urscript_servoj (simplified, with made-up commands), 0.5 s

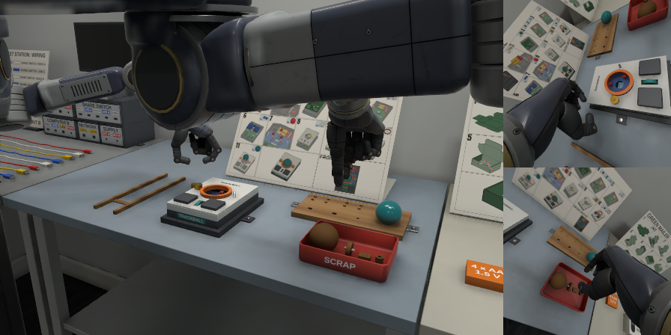R joints 97 100 -87 133 74 -57 45, 370 -294 153, 0 0 -100, 100 0 0, 12, tips 15 28 124, 15 66 126, 6 44 74, -10 40 66, -21 39 59. L joints 47 67 -83 105 67 -65 3, 468 77 83, 0 0 -100, -62 79 0, 15, tips 18 -26 106, 17 -68 108, 7 -43 70, -10 -41 61, -22 -40 56. Torso joints 519. Base. Camera -270 -466 382, 83 45 -32, 48 -88 0
right: servoj([1.6875, 1.7397, -1.5240, 2.3236, 1.2868, -0.9894, 0.7874])
right: rq_move(222)
right: set_thumb([0.015, 0.028, 0.124])
right: set_index([0.015, 0.066, 0.126])
right: set_middle([0.006, 0.044, 0.074])
right: set_ring([-0.010, 0.040, 0.066])
right: set_little([-0.021, 0.039, 0.059])
left: servoj([0.8195, 1.1686, -1.4476, 1.8339, 1.1757, -1.1328, 0.0472])
left: rq_move(216)
left: set_thumb([0.018, -0.026, 0.106])
left: set_index([0.017, -0.068, 0.108])
left: set_middle([0.007, -0.043, 0.070])
left: set_ring([-0.010, -0.041, 0.061])
left: set_little([-0.022, -0.040, 0.056])
set_torso([0.519])
set_base([0.000, 0.000, 0.0000])

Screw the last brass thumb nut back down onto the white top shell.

right: servoj([1.6888, 1.7396, -1.5238, 2.3245, 1.2868, -0.9891, 0.7869])
right: rq_move(223)
right: set_thumb([0.015, 0.027, 0.124])
right: set_middle([0.006, 0.043, 0.074])
left: servoj([0.8565, 1.1133, -1.4801, 1.6621, 1.1358, -1.0428, -0.0213])
left: rq_move(213)
left: set_thumb([0.017, -0.025, 0.106])
left: set_middle([0.007, -0.044, 0.073])
left: set_ring([-0.010, -0.041, 0.064])
left: set_little([-0.021, -0.039, 0.059])
